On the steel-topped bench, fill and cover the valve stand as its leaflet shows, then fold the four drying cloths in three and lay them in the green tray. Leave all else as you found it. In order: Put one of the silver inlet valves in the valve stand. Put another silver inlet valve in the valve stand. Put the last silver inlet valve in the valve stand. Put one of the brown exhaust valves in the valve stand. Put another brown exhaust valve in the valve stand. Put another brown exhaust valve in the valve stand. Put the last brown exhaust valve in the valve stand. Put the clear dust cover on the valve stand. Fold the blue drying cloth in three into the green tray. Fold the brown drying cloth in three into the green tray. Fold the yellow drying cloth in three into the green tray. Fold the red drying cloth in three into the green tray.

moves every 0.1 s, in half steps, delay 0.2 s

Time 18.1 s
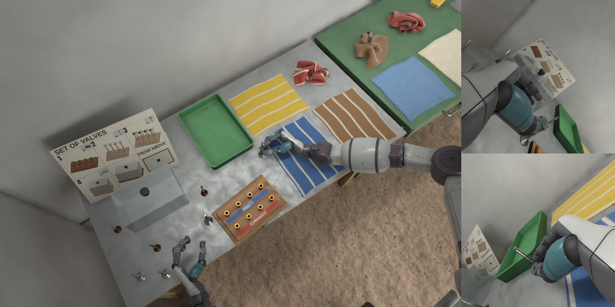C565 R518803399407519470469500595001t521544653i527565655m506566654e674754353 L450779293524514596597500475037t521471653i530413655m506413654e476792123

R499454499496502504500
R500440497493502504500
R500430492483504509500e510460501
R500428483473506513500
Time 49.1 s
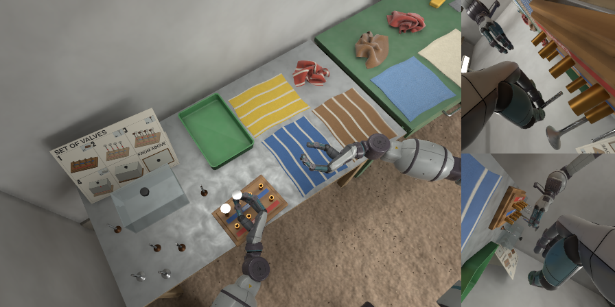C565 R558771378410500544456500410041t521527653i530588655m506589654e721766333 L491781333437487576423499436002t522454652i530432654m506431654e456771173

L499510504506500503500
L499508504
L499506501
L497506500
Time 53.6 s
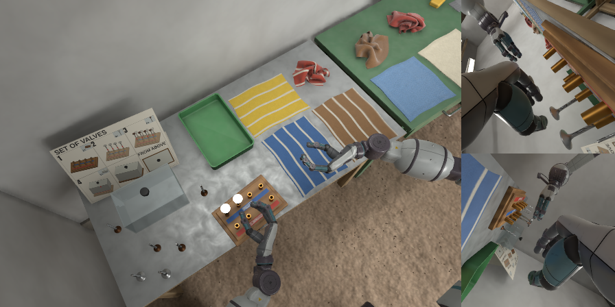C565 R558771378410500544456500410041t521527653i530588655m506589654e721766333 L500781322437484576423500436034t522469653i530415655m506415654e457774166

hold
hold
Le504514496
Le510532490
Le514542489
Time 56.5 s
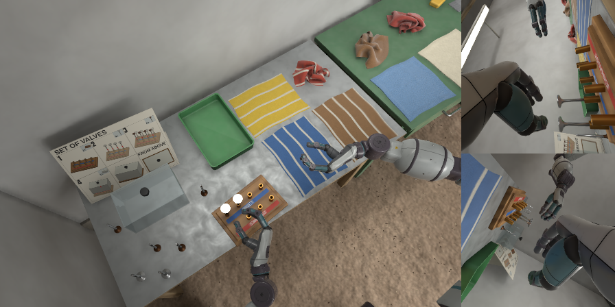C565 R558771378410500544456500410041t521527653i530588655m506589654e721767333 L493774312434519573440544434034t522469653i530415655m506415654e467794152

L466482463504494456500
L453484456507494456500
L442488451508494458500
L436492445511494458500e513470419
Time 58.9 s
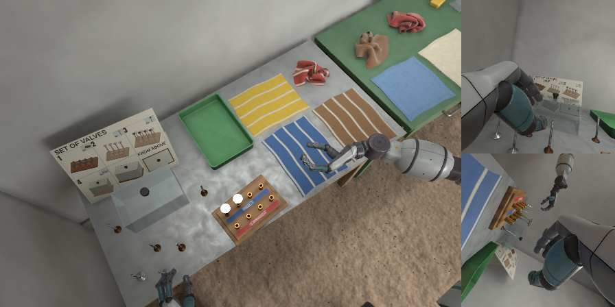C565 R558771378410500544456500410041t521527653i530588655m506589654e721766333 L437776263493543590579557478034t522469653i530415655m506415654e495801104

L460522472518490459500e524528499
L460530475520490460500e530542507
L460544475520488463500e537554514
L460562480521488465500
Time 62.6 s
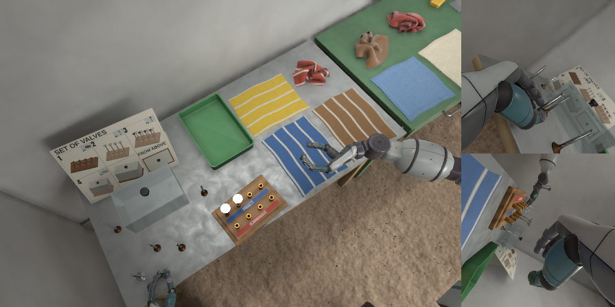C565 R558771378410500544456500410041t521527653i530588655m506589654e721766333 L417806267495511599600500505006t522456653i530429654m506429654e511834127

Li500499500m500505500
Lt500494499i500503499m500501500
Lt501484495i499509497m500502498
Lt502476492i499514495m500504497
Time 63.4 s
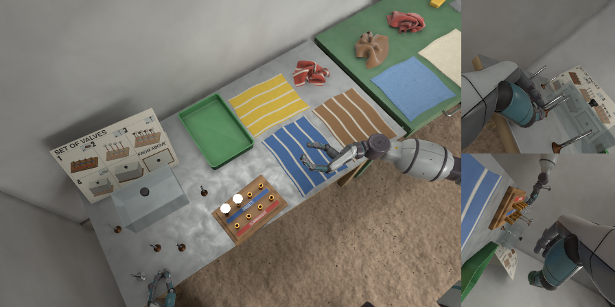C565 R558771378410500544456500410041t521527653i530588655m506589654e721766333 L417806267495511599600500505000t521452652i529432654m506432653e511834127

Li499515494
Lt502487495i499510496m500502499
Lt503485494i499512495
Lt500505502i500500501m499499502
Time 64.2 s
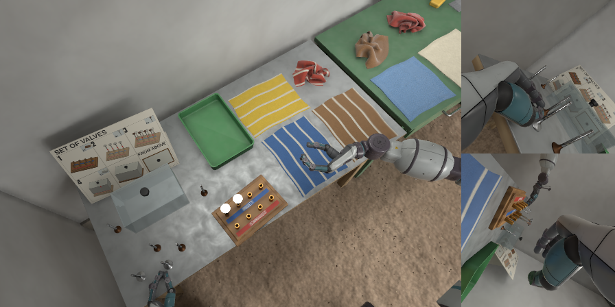C565 R558771378410500544456500410041t521527653i530588655m506589654e721766333 L417806267495511599600500505000t520450653i530434655m506435654e511834127

Lt502486495i499511496m501505498
Lt502484494i499513495m501506497
Lt502488496i499509497m500503499
Lt502500498i500498499m500494500
Lt501513500i500487501m499483502
Lt500518501i501484501m500486501
Lt500516502i501486501m500487501
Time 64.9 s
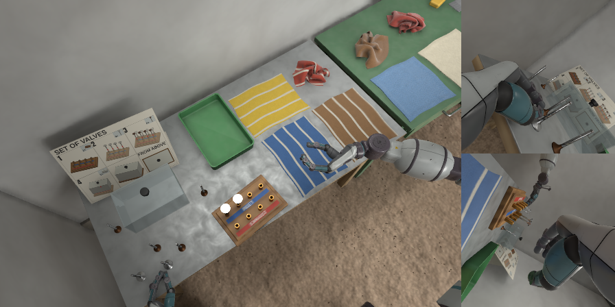C565 R558771378410500544456500410041t521527653i530588655m506589654e721766333 L417806267495511599600500505000t521449651i530434654m506435653e511834127

Li500493500
hold
hold
Lt501499500
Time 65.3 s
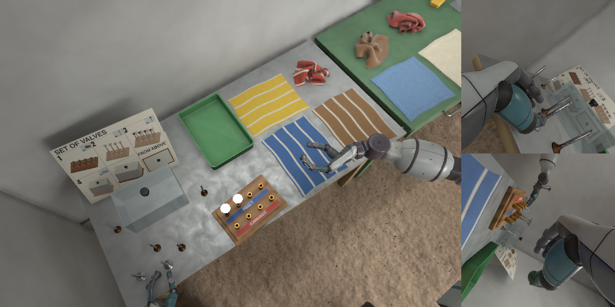C565 R558771378410500544456500410041t521527653i530588655m506589654e721766333 L417806267495511599600500505025t521465653i530419655m506420654e511834127

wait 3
L500500503
L500500506
L501500510
L503500514
L504498518
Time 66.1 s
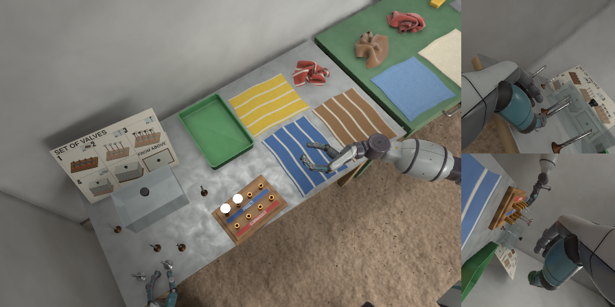C565 R558771378410500544456500410041t521527653i530588655m506589654e721766333 L417806268495511599600500505025t522464653i530419655m506419654e511834128

L504498521
L504500521
L504502521
L503500520
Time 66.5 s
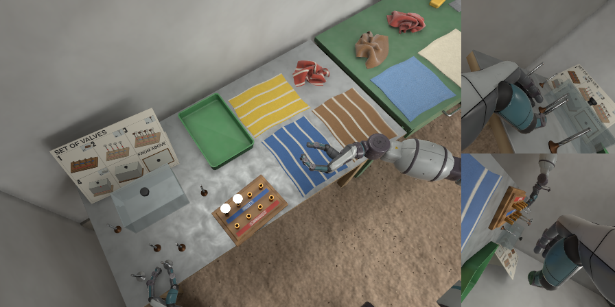C565 R558771378410500544456500410041t521527653i530588655m506589654e721766333 L418806272495511599600500505025t522464653i530419655m506419654e511836132

L503500517
L503500511
L503500508
L501500507
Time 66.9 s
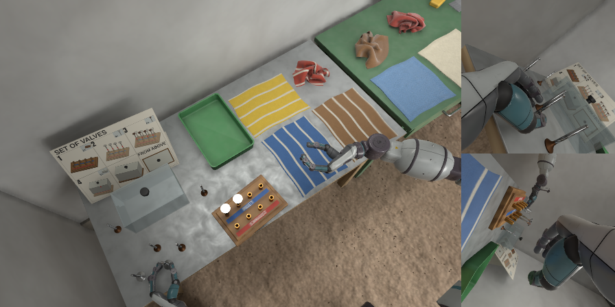C565 R558771378410500544456500410041t521527653i530588655m506589654e721766333 L418806275495511599600500505025t522464653i530419655m506419654e512838135

hold
hold
hold
Lt500499500i500503499m500502500
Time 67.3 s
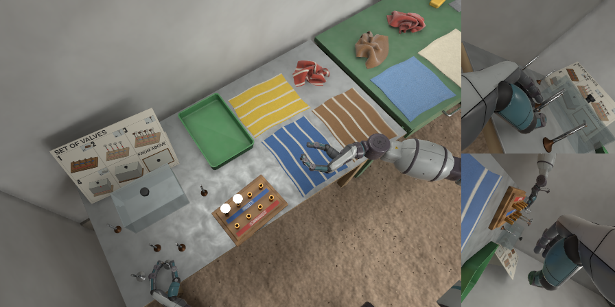C565 R558771378410500544456500410041t521527653i530588655m506589654e721766333 L418806277495511599600500505025t522464653i530419655m506419654e512838136

Lt500496500i500506499m500505500
Li500506500
Lt500496500m500505500
Lt500497500i500504500m500505500
Lt500497500i500505500m500505500
Lt500497500i500505500m500505500
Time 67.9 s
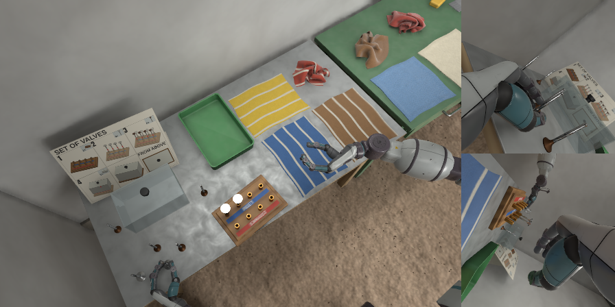C565 R558771378410500544456500410041t521527653i530588655m506589654e721766333 L418806277495511599600500505015t522460653i530425655m506425654e512838136

Lt500496500i500505500m500505500
Li500506500m500505500
Lt499499500i500506500m500505500
Lt500497499i500502499m500501499
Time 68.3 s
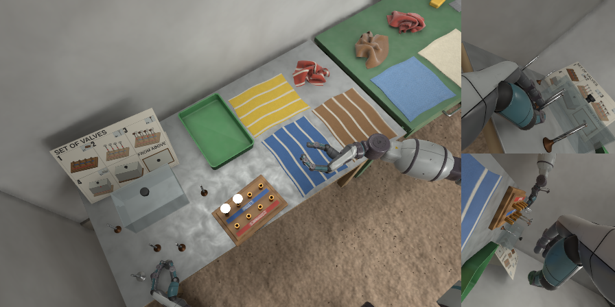C565 R558771378410500544456500410041t521527653i530588655m506589654e721766333 L418806277495511599600500505006t522457653i530431655m506431655e512838136

Lt500491497i500504497m500501498
Lt501487496i500505497m500502498
hold
Li499507498m500504499
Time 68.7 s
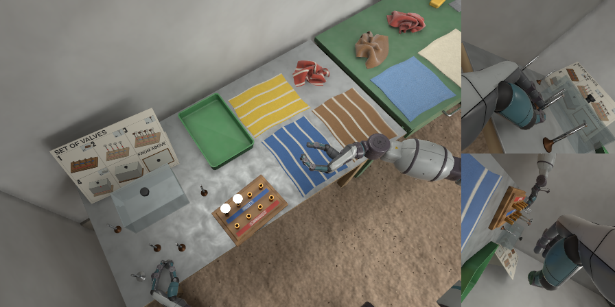C565 R558771378410500544456500410041t521527653i530588655m506589654e721766333 L418806277495511599600500505004t522456653i530432654m506431654e512838136

hold
hold
L500486500
L500470500
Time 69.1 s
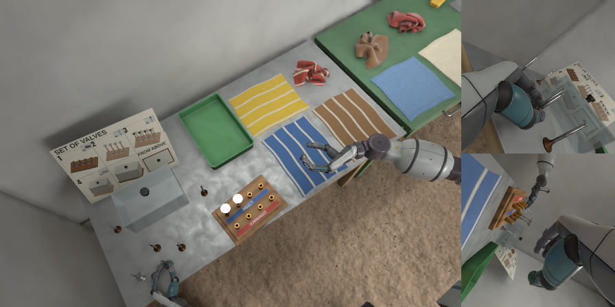C565 R558771378410500544456500410041t521527653i530588655m506589654e721766333 L418806277495511599600500505003t522456653i530432655m505432655e512838136

L500450500
L503438500497502503500e467476493
L506424503492504511500e450460485
L509416508487506521500e436444476
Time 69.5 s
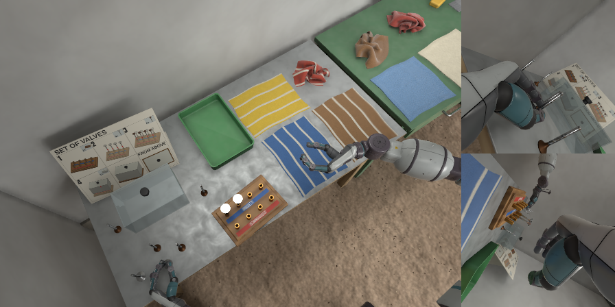C565 R558771378410500544456500410041t521527653i530588655m506589654e721766333 L418800277495511599600500505003t522456653i529432655m505432655e508836136

L511428511482510530500e436434470
L516446513479512535500e439428465
L517456514477512537500
L517460514477512537500
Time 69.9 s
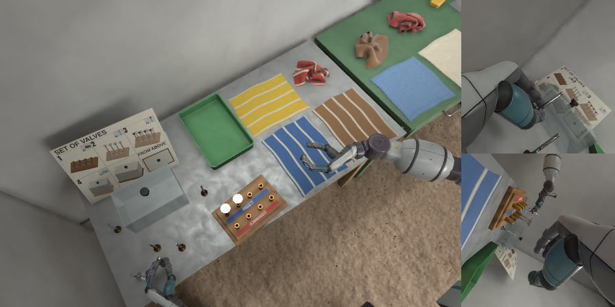C565 R558771378410500544456500410041t521527653i530588655m506589654e721766333 L420786278497521598599516499003t522456653i529432655m505432655e496824131

L517460514477512537500
L517462514476512538500
L520460514476512538500
L523460517477512537500
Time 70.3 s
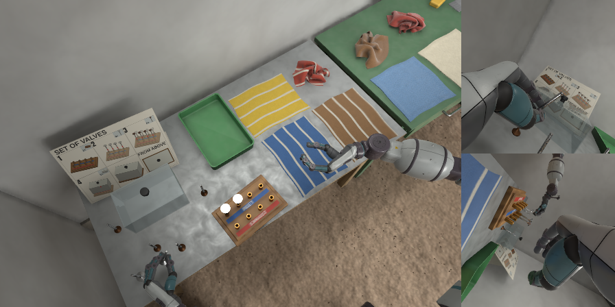C565 R558771378410500544456500410041t521527653i530588655m506589654e721766333 L424778281497536593591540487003t522456653i529432655m505432655e485809126

L531466523479512538500
L541472530482512538500e463436500
L552476535482512538500e469450509
L558476538483510540500e473464516
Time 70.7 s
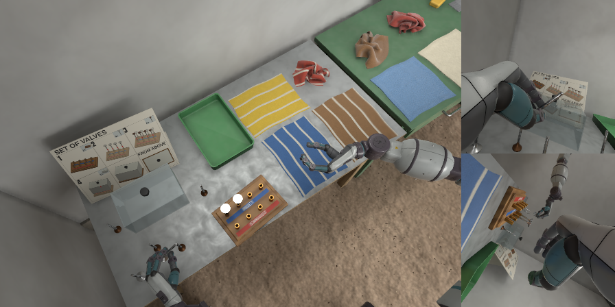C565 R558771378410500544456500410041t521527653i530588655m506589654e721766333 L429772285493549587576560473003t522456653i529432655m505432655e477795124

L561480541483510540500
L564480544483510540500
L564480544483510540500
L564482544485512541500
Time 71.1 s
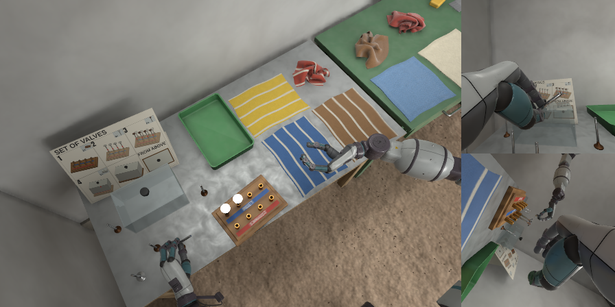C565 R558771378410500544456500410041t521527653i530588655m506589654e721766333 L440768292484556581555573460003t522456653i529432655m505432655e471788128

L562484542485512541500
L564484544485510541500
L565486545485510541500
L567492547485510541500
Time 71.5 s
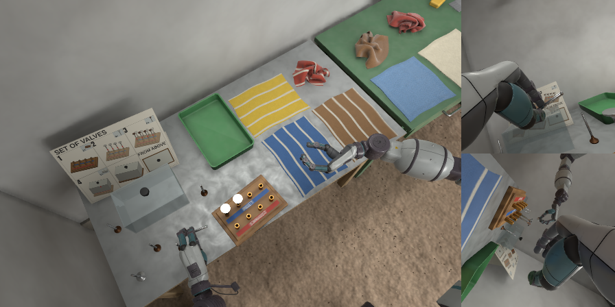C565 R558771378410500544456500410041t521527653i530588655m506589654e721766333 L452764301473559576529580448003t522456653i529432655m505432655e467785137

L568496548487510541500e485500558
L568500551489508542500e487506564
L569500552492508542500e490508566
L569500552492508542500
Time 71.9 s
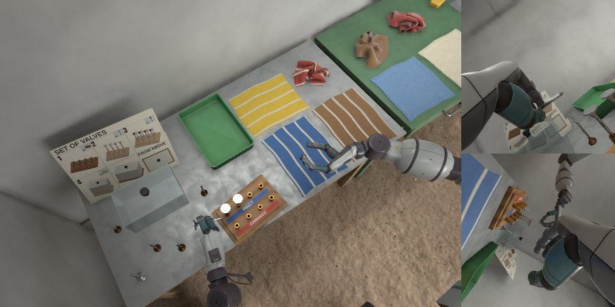C565 R558771378410500544456500410041t521527653i530588655m506589654e721766333 L465763311460557572502579439003t522456653i529432655m505432655e464786149

L568502551489508542500
L568502551489510542500
L568502551490510544500
L564506549492508542500
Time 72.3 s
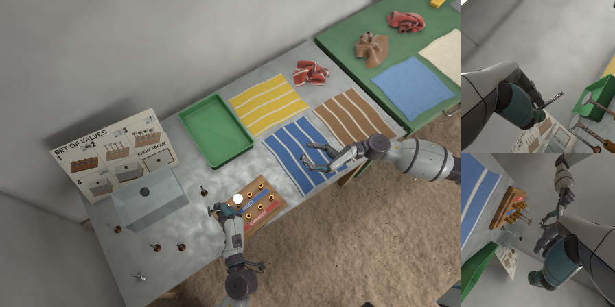C565 R558771378410500544456500410041t521527653i530588655m506589654e721766333 L478763321448548570476571434003t522456653i529432655m505432655e462787163

L557510545492508542500e497494559
L548514539492508542500e496490550
L541518532494508542500e499494538
L534522528496506544500e500496531
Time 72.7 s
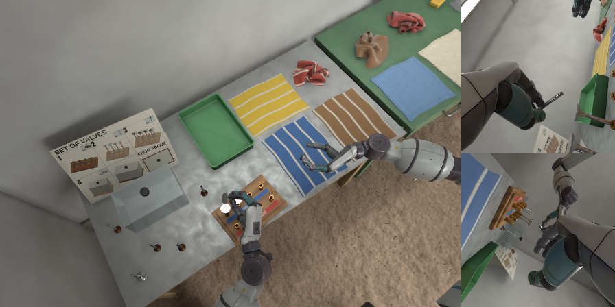C565 R558771378410500544456500410041t521527653i530588655m506589654e721766333 L490764331439535571452556432003t522456653i529432655m505432655e462787175

L528524525496506544500
L526524525496506544500
L526528525496508544500
L526528525497506542500
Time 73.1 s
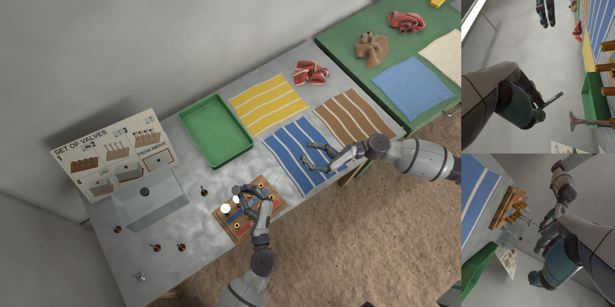C565 R558771378410500544456500410041t521527653i530588655m506589654e721766333 L496767337434517573435536433003t522456653i529432655m505432655e462787181

L521532521497506540500
L516536516499506535500
L509540511499504530500
L504542507499504524500
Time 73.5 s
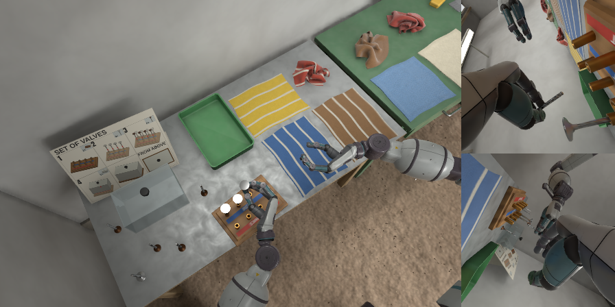C565 R558771378410500544456500410041t521527653i530588655m506589654e721766333 L501773342434499575425514435003t522456653i529432655m505432655e463788184

L500536506499502518500
L500528503499502513500e501504496
L501514501e500498500
L500506500
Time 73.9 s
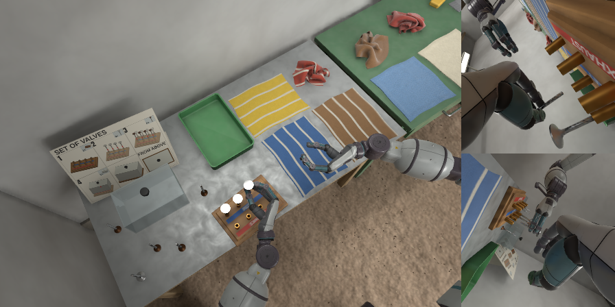C565 R558771378410500544456500410041t521527653i530588655m506589654e721766333 L502780343437489577423501437003t522456653i529432655m505432655e464790184

hold
hold
hold
hold
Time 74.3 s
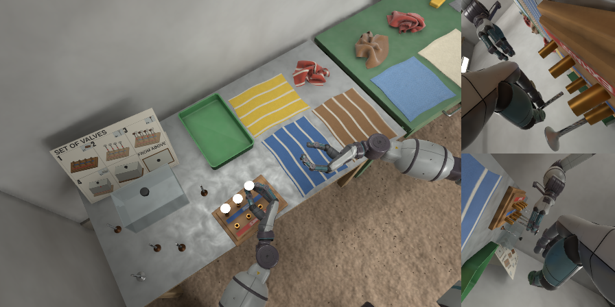C565 R558771378410500544456500410041t521527653i530588655m506589654e721766333 L502781343437489577422500437003t522456653i529432655m505432655e464790184

L497504500
L497506500
L496508499
L499506499
L499506499
L501506499
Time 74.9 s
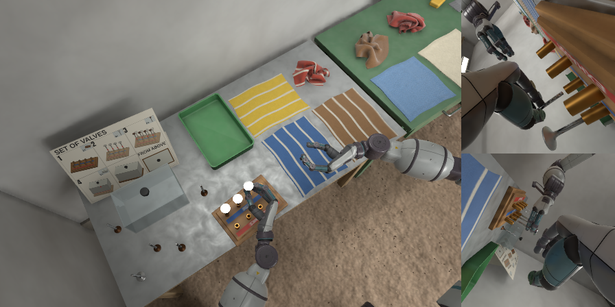C565 R558771378410500544456500410041t521527653i530588655m506589654e721766333 L501783343437489577422500437003t522456653i529432655m505432655e464791183

L500510500
L501512501
L501512501
L501510499
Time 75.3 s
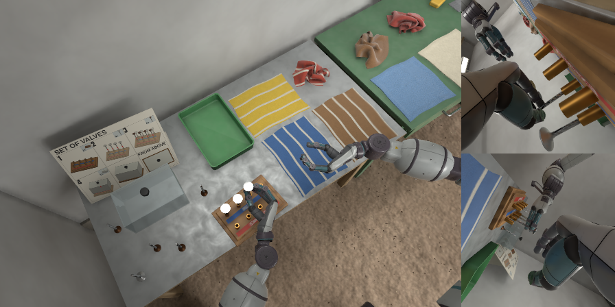C565 R558771378410500544456500410041t521527653i530588655m506589654e721766333 L501785343437489577422500437003t522456653i529432655m505432655e465792183

L501510499
L500510500
L500510500
L500510500
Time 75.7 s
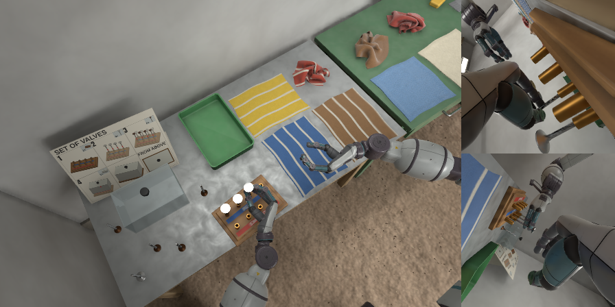C565 R558771378410500544456500410041t521527653i530588655m506589654e721766333 L502787343437489577422500437003t522456653i529432655m505432655e465794183

L500508500
hold
hold
hold
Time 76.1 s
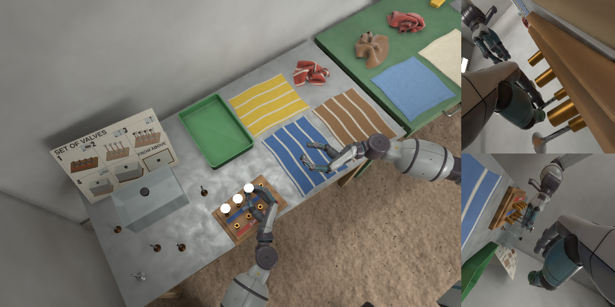C565 R558771378410500544456500410041t521527653i530588655m506589654e721766333 L502788343437489577422500437003t522456653i529432655m505432655e466795182

Lt500495499i500504499m500502499
Lt501500500i500501500m500501500
Lt500501500i500499500m500499500
hold
Lt500500499i500499500m500498500
Lt500501500i500499500m500498500
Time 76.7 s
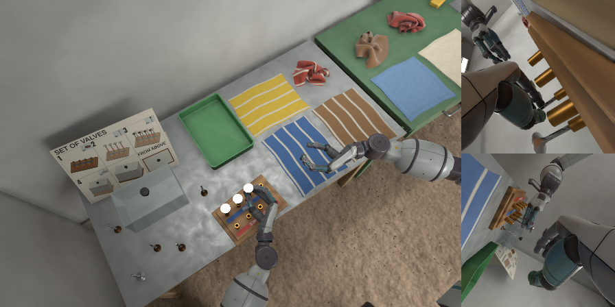C565 R558771378410500544456500410041t521527653i530588655m506589654e721766333 L502788343437489577422500437006t522458653i529431655m505432655e466795182

Lt500505500i500495500m500494500
Lt499510500i500489499m500489499
Lt499512500i500487500m501487499
Li500488500m501485499
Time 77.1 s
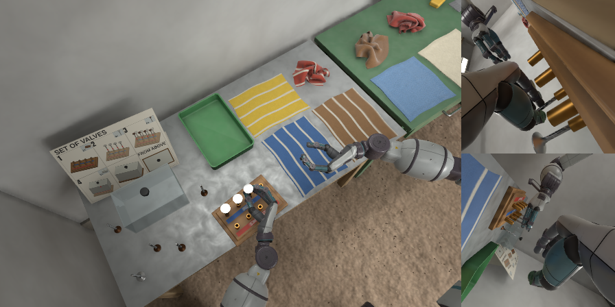C565 R558771378410500544456500410041t521527653i530588655m506589654e721766333 L502788343437489577422500437012t522460653i530429655m505427655e466795182

Lt500504500m501488499
Lt501500500i500497500m500496500
L501500499t500499500m500502501
L504500493m499505501
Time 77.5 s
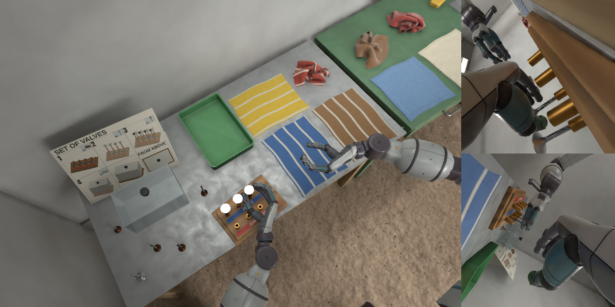C565 R558771378410500544456500410041t521527653i530588655m506589654e721766333 L502788343437489577422500437037t521470653i530415655m506411653e466795182

L510500487
L516498482
L521496476
L524496470e497494486
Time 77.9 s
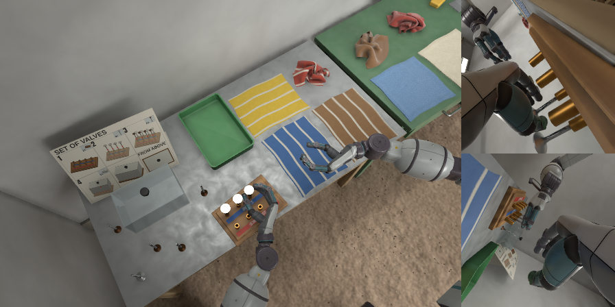C565 R558771378410500544456500410041t521527653i530588655m506589654e721766333 L503788341437489577422500437034t521469653i530415655m505415654e466795181

L525490469e494492486
L523482472e493488490
L520476474
R500500500 L518470476
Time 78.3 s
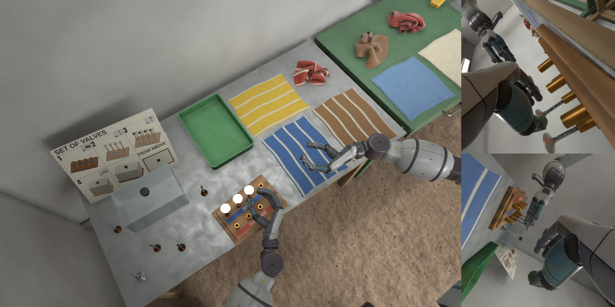C565 R558771378410500544456500410041t521527653i530588655m506589654e721766333 L508786336438489577422500437034t521469653i530415655m505415654e465794178

L516474482
hold
hold
hold
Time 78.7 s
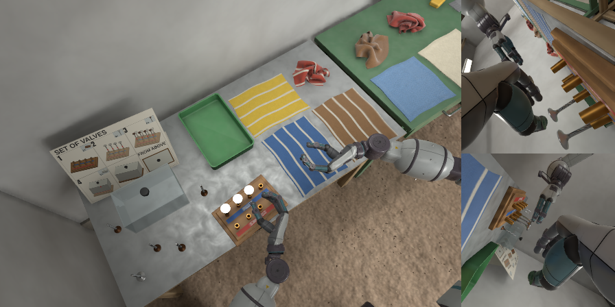C565 R558771378410500544456500410041t521527653i530588655m506589654e721766333 L511781331438489577422500437034t521469653i530415655m505415654e464791177

hold
hold
Le507514499
Le514530494
Le520540494
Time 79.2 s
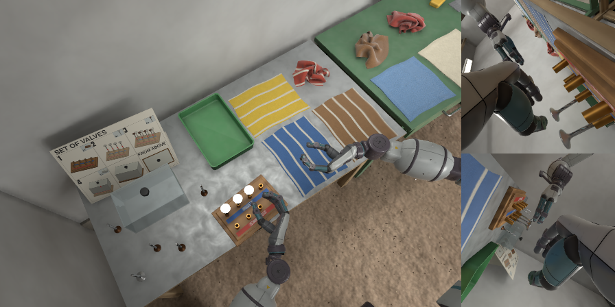C565 R558771378410500544456500410041t521527653i530588655m506589654e721766333 L511781331437489577422500437034t521469653i530415655m505415654e464792177

L500498500e521542493
Le523542494
Le523542494
L496496496501498493500
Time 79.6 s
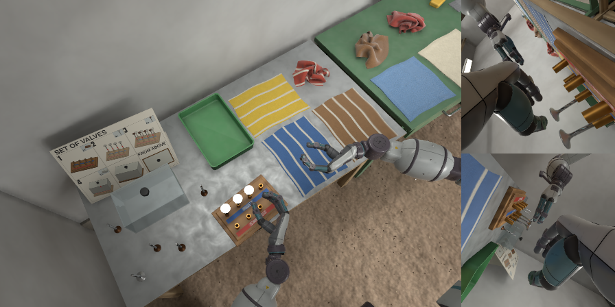C565 R558771378410500544456500410041t521527653i530588655m506589654e721766333 L511781332438489577422500437034t521469653i530415655m505415654e468800176

L491492489501496484500
L483482480504494473500
L476480473503494463500
L473476470504492456500
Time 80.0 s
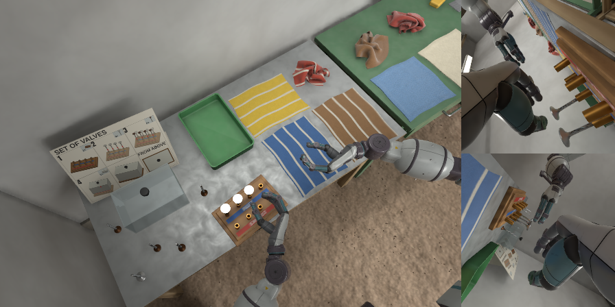C565 R558771378410500544456500410041t521527653i530588655m506589654e721766333 L510780330436493576423506436034t521469653i530415655m505415654e471804174

L473474468504492456500
L472476469504492456500
L472474469504492456500
L470474470503492455500
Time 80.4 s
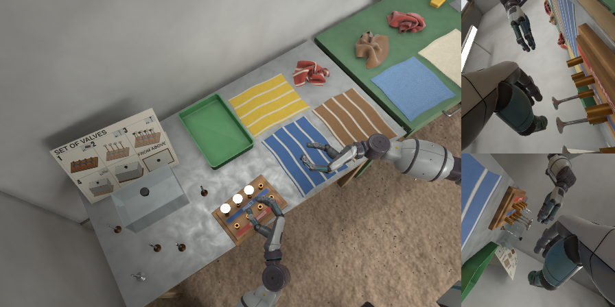C565 R558771378410500544456500410041t521527653i530588655m506589654e721766333 L504776324432511573432529433034t521469653i530415655m505415654e472806169

L469474469504492456500
L460476463507492456500
L449482458507490456500
L433486451508490458500
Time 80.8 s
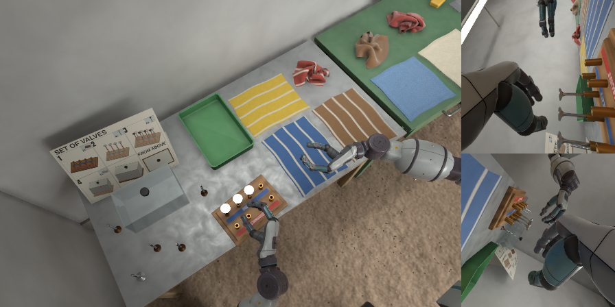C565 R558771378410500544456500410041t521527653i530588655m506589654e721766333 L498772317435530570448550431034t521469653i530415655m505415654e472806163

L422488445510490459500e504486422
L416492439511490460500e505482412
L414492439511490460500e510480414
L415494441511490460500e513482417
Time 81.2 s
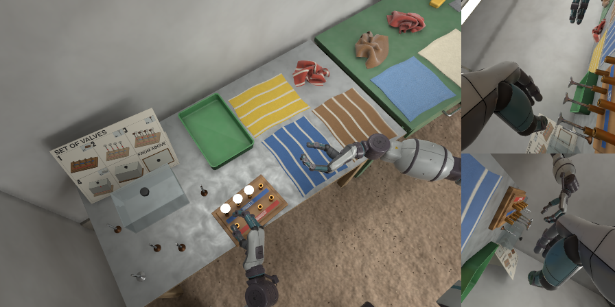C565 R558771378410500544456500410041t521527653i530588655m506589654e721766333 L485770307442545569470567432034t521469653i530415655m505415654e473804149

L415492441513490462500e515480422
L414494439513490462500
L414494439511490460500
L415496441511488460500
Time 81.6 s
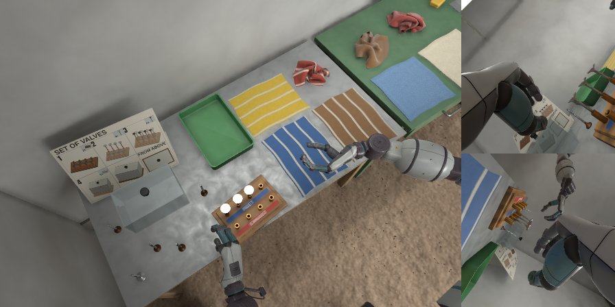C565 R558771378410500544456500410041t521527653i530588655m506589654e721766333 L468769295452554569495577437034t521469653i530415655m505415654e476799132

L415498444513488462500
L424504449517488460500
L429510455518488462500
L438516461521488462500
